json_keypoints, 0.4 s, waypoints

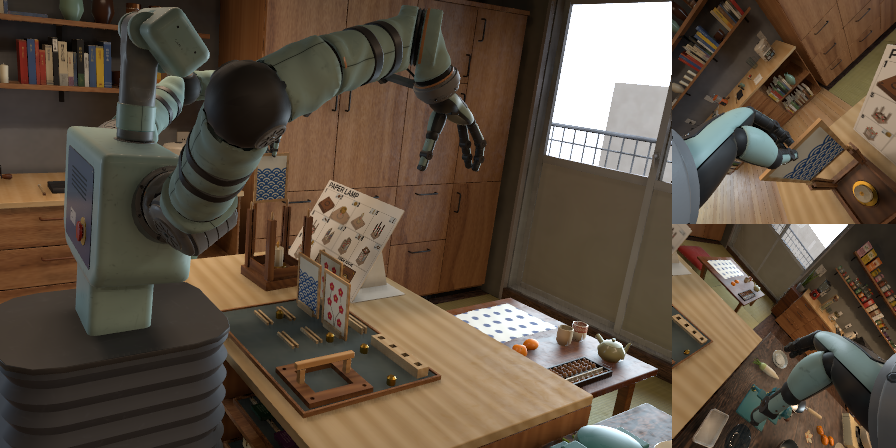R 380 -408 525, 0 0 -100, 100 0 0, 81, tips 13 -10 103, 18 89 104, 3 89 105. L 550 516 378, 5 -7 -100, 2 -100 7, 0, tips 13 -33 104, 18 -47 104, 4 -46 103. Base. Camera -251 -1069 664, 53 80 -27, 84 -53 8
{"right": {"points": [379.1, -407.8, 645.3, 329.3, -407.5, 525.1, 429.9, -407.8, 525.5], "thumb": [12.6, -10.3, 103.3], "index": [17.8, 89.0, 104.3], "middle": [3.4, 89.5, 105.3]}, "left": {"points": [544.3, 524.9, 497.5, 550.1, 506.2, 378.7, 549.7, 526.5, 377.2], "thumb": [13.0, -33.3, 104.4], "index": [18.3, -46.6, 104.4], "middle": [4.1, -46.1, 102.6]}, "base": [0.0, 0.0, 0.000]}

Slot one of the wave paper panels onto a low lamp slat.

{"right": {"points": [379.3, -407.8, 645.4, 329.3, -407.4, 525.2, 429.9, -407.7, 525.5]}, "left": {"points": [544.4, 526.0, 485.0, 550.2, 507.4, 366.1, 549.8, 527.4, 364.7], "thumb": [13.1, -44.1, 100.5], "index": [17.7, -41.3, 102.5], "middle": [4.1, -41.6, 100.2]}, "base": [-0.2, 0.0, 0.000]}
